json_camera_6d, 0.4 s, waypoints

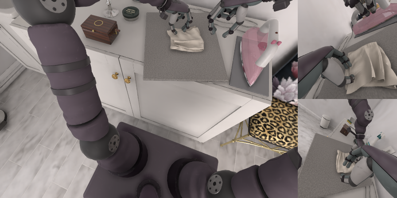R 262 -248 532, -5 43 90, -87 -46 18, 26, tips 15 22 139, 24 62 140, 7 63 140, -9 33 70, -22 32 62. L 147 -329 687, 21 38 90, -92 38 6, 25, tips 15 -22 140, 23 -62 141, 6 -63 140, -9 -32 70, -22 -32 63. Camera 1357, 0 -46 -89
{"right": {"position": [0.262, -0.248, 0.532], "rotation": [-0.493, 0.773, -0.399, -0.869, -0.462, 0.178], "gripper": 0.026, "thumb": [0.015, 0.022, 0.139], "index": [0.024, 0.062, 0.140], "middle": [0.007, 0.063, 0.140], "ring": [-0.009, 0.033, 0.070], "little": [-0.022, 0.032, 0.062]}, "left": {"position": [0.147, -0.329, 0.687], "rotation": [0.319, 0.843, -0.432, -0.924, 0.379, 0.057], "gripper": 0.025, "thumb": [0.015, -0.022, 0.140], "index": [0.023, -0.062, 0.141], "middle": [0.006, -0.063, 0.140], "ring": [-0.009, -0.032, 0.070], "little": [-0.022, -0.032, 0.063]}}

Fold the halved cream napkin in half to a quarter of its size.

{"right": {"position": [0.262, -0.248, 0.532], "rotation": [-0.493, 0.773, -0.399, -0.869, -0.462, 0.178], "gripper": 0.026, "thumb": [0.015, 0.022, 0.139], "index": [0.024, 0.062, 0.141], "middle": [0.007, 0.062, 0.140], "ring": [-0.009, 0.032, 0.069], "little": [-0.022, 0.032, 0.062]}, "left": {"position": [0.157, -0.338, 0.694], "rotation": [0.319, 0.843, -0.433, -0.923, 0.380, 0.060], "gripper": 0.026, "thumb": [0.014, -0.022, 0.140], "index": [0.024, -0.062, 0.141], "middle": [0.006, -0.062, 0.141], "ring": [-0.009, -0.032, 0.070], "little": [-0.022, -0.032, 0.063]}}
